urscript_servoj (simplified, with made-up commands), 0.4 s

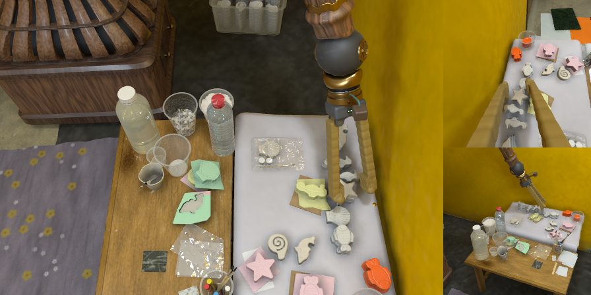R joints 38 66 89 -98 19 -51, 804 -745 86, 16 -53 -83, -96 -29 0, 52. Camera 562 -1152 958, -5 52 -85, 100 0 -6
servoj([0.6627, 1.1523, 1.5490, -1.7109, 0.3330, -0.8901])
rq_move(160)

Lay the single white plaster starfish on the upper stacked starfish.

servoj([0.6396, 1.0500, 1.6512, -1.6779, 0.3422, -0.9019])
rq_move(91)
